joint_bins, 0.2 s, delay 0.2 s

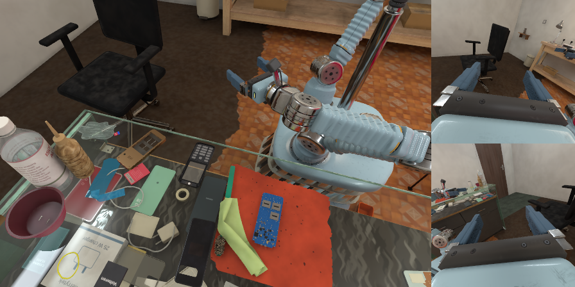R joints -19 -27 -38 106 50 75 92, 358 -305 938, 54 84 -7, 84 -54 -1, 94. L joints -22 -46 -26 122 36 46 110, 333 281 927, 76 -65 -7, -65 -76 4, 94. Torso joints 209. Camera 209 888 1369, 21 -58 -79, -95 -32 -2

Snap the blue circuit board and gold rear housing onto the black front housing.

128 128 127 130 128 128 126 255 127 127 126 130 128 127 126 255 137
